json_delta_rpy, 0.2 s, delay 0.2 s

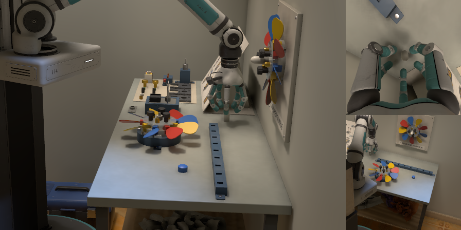R 579 374 56, -1 5 -100, -29 96 5, 56, tips 0 -36 147, 34 -11 147, 21 29 147, -21 29 147, -34 -11 147. Camera 1183 -1358 614, -40 86 -31, 90 43 3

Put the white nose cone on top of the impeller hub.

{"arm": {"position": {"x": -0.9, "y": 4.5, "z": 0.0}, "rotation": {"roll": -0.4, "pitch": 0.1, "yaw": 2.5}}}
